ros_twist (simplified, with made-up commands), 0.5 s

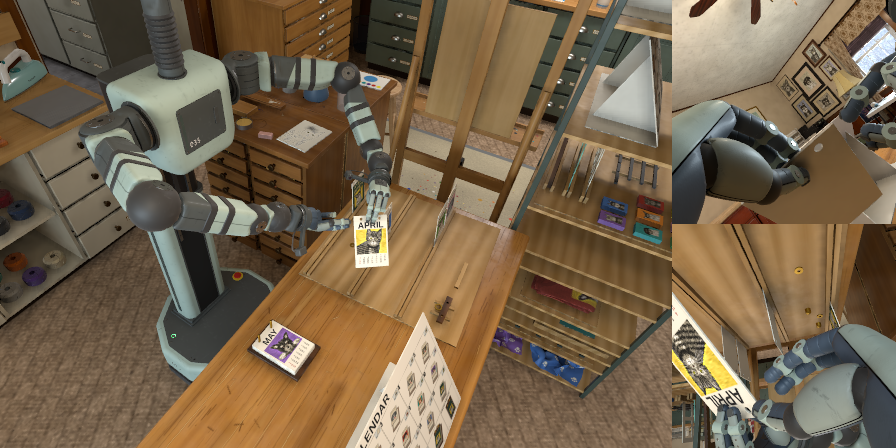R 527 71 266, 76 65 -1, -42 48 -77, 14, tips 13 26 105, 20 53 105, 5 53 106, -8 34 55. L 573 117 270, 28 -74 -62, -41 49 -77, 0, tips 13 -34 104, 19 -45 105, 5 -43 105, -8 -36 47. Base. Camera 915 -620 1048, -37 61 -71, 83 55 4

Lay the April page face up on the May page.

right_twist: {linear: {x: 0.002, y: -0.003, z: -0.002}, angular: {x: 0.00, y: 0.00, z: 0.00}}
right_gripper: {position: 0.014}
right_thumb: {thumb_x: 0.000, thumb_y: 0.000, thumb_z: 0.000}
right_index: {index_x: 0.000, index_y: 0.000, index_z: 0.000}
right_middle: {middle_x: 0.000, middle_y: 0.000, middle_z: 0.000}
right_ring: {ring_x: 0.000, ring_y: 0.000, ring_z: 0.000}
left_twist: {linear: {x: 0.001, y: -0.001, z: 0.000}, angular: {x: 0.00, y: 0.00, z: 0.00}}
left_gripper: {position: 0.000}
left_thumb: {thumb_x: 0.000, thumb_y: 0.000, thumb_z: 0.000}
left_index: {index_x: 0.000, index_y: 0.000, index_z: 0.000}
left_middle: {middle_x: 0.000, middle_y: 0.000, middle_z: 0.000}
left_ring: {ring_x: 0.000, ring_y: 0.000, ring_z: 0.000}
cmd_vel: {linear: {x: 0.000, y: 0.000}, angular: {z: 0.000}}
